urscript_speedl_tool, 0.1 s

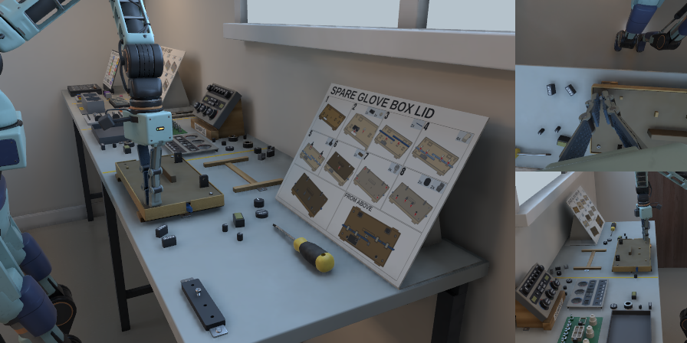R -229 366 894, -1 100 -5, -69 3 72, 8. Base. Camera 422, 0 33 94, 100 1 0

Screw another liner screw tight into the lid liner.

speedl(in_tool([0.000, 0.000, 0.000, 0.01, -0.01, 1.90]), a=5)
rq_move(245)
set_base([0.000, 0.000, 0.00])
